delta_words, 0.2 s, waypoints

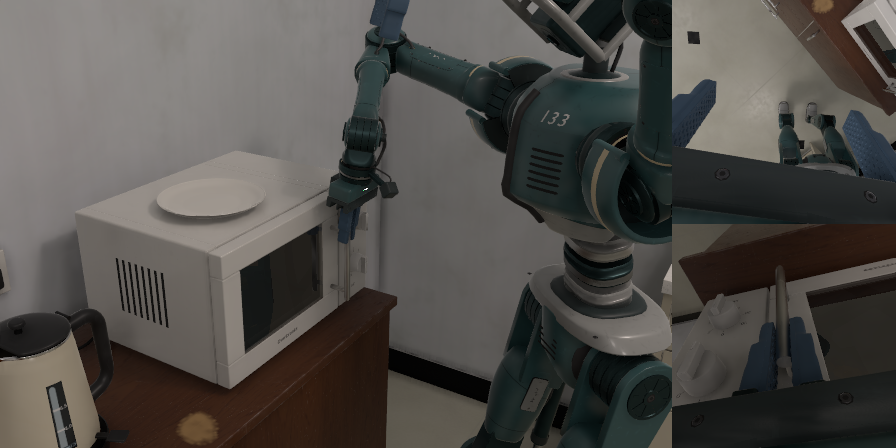R 19 566 1305, -13 99 9, -54 0 -84, 12. L 56 109 862, -26 97 -3, -4 2 100, 110. Camera 712, 0 38 92, 100 0 0

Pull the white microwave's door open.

R right 3 near 4 cw 1 close 12 L right 0
